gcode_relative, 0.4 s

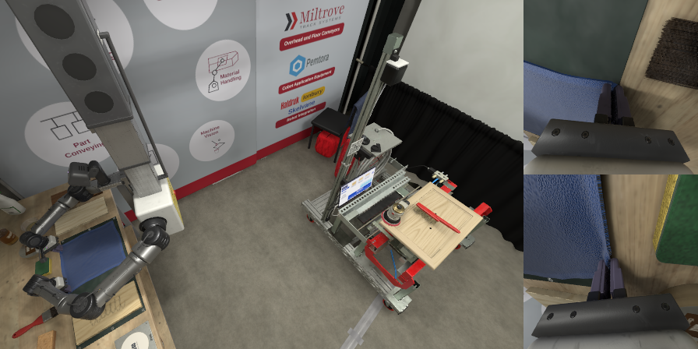R 624 -101 15, -24 -5 -97, 95 18 -25, 5. L 571 172 15, -24 -5 -97, 95 18 -24, 5. Base. Camera -190 954 1428, -28 -59 -76, -91 41 1

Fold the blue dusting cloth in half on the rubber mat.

T1 G91 G1 X-34.1 Y-6.0 Z59.9 A1.8 B-9.2 C-0.1 S0.0
T2 G91 G1 X-33.8 Y-6.4 Z59.1 A2.1 B-8.8 C-0.1 S4.4
